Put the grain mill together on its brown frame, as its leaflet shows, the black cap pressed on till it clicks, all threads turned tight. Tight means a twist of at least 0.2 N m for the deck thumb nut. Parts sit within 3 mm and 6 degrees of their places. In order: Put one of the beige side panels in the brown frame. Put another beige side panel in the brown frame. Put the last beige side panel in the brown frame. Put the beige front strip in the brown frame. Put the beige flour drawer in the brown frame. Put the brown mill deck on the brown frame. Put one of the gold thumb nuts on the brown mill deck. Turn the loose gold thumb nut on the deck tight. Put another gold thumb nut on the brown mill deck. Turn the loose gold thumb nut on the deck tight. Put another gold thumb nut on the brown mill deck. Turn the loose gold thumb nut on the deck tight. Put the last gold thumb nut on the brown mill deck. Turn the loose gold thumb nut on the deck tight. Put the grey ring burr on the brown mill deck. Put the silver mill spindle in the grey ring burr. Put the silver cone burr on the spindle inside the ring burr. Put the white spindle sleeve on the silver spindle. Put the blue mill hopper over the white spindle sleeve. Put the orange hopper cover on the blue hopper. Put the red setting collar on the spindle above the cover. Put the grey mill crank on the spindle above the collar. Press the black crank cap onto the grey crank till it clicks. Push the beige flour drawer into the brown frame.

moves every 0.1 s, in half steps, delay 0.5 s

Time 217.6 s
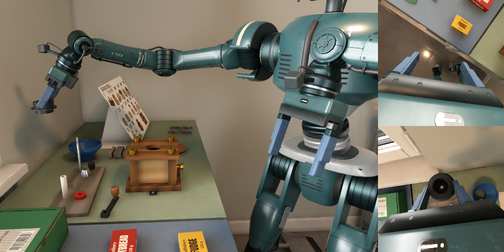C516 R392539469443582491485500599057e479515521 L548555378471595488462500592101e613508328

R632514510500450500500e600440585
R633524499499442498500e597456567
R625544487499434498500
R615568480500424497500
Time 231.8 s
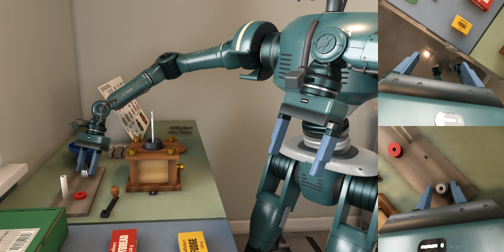C516 R412604474479589459411499545039e483521526 L548555378471595488462500593101e613508328

R500492500
R500480500
R499454498
R502424499
R507398500500498500500
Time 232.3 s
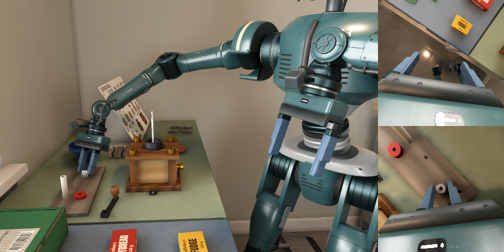C516 R412604474479589459411499545032e483521526 L548555378471595488462500593101e613508328

R517384500499496498500
R532382499499492498500
R548386497500488500500
R566394498500482500500
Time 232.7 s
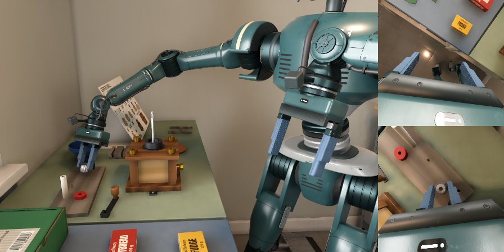C516 R412595474479589459411499545032e484517529 L548555378471595488462500592101e613508328

R582406497500478500500
R596416496499474498500
R604424496499472498500e544486542
R608432495499472498500e546492538
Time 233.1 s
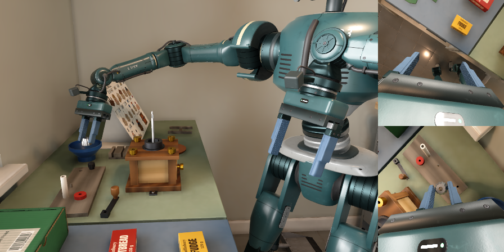C516 R419571474481589458408500540032e490509538 L548555378471595488462500592101e613508328

R612440494499470498500
R614454496500470497500
R611478495500472497500
R591498495499476498500
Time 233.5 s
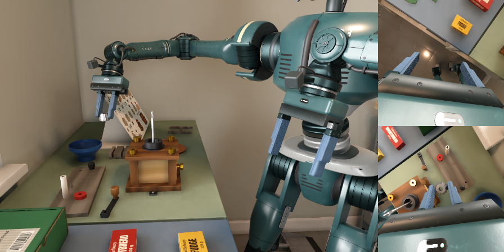C516 R438552473489589456403499523032e499504548 L548555378471595488462500592101e613508328

R565512497499482498500
R538514497499490498500
R514508499499496498500
hold
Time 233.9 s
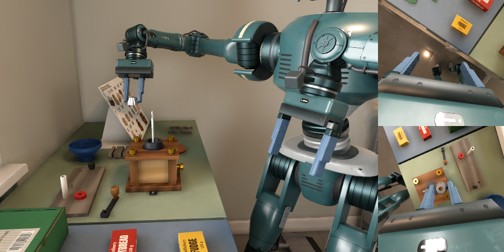C516 R464543472499589455400499501032e509502554 L548555378471595488462500593101e613508328

hold
hold
R500512500
R500522500
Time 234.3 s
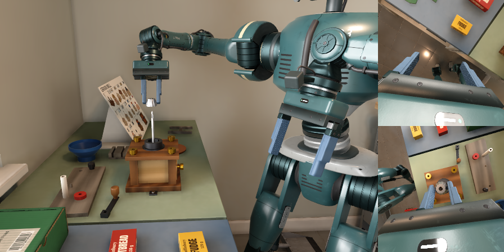C516 R471545471502589454400500495032e513501557 L548555378471595488462500593101e613508328

R500526500
R500526500
R502532499
R502540499
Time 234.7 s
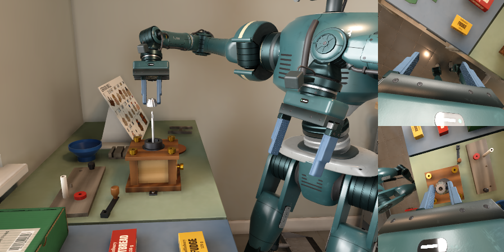C516 R471546471502589454400500495032e513501557 L548555378471595488462500593101e613508328

R500548500e496506498
R500556500
R500566500
R501572502
